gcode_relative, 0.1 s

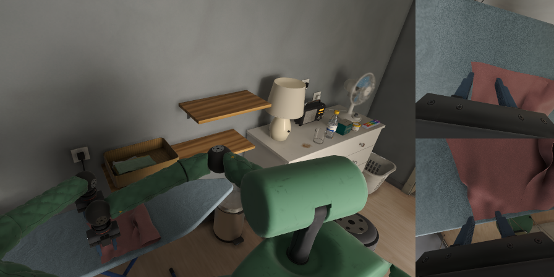R 635 319 24, 0 0 -100, 0 -100 0, 46. L 831 332 24, 0 0 -100, 0 -100 0, 48. Base. Camera -119 344 975, 72 -45 -53, -50 -86 4

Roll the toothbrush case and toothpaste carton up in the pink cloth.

T1 G91 G1 X0.3 Y-0.5 Z-4.8
T2 G91 G1 X-0.5 Y-0.7 Z-5.2
